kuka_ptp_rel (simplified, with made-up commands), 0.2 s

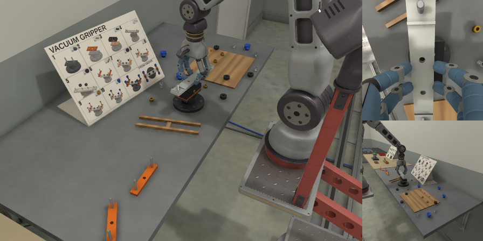R joints 10 8 125 0 47 -2, 689 -70 132, 0 0 -100, 99 -14 0, 31, tips 18 -23 146, 18 23 146, -18 23 146, -18 -23 146. Torso joints 379. Base. Camera 270 809 750, 36 -67 -65, -88 -47 0

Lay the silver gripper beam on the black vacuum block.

PTP_REL {A1 -0.13, A2 2.17, A3 -2.13, A4 0.00, A5 -0.03, A6 0.13}
GRIP(16.0)
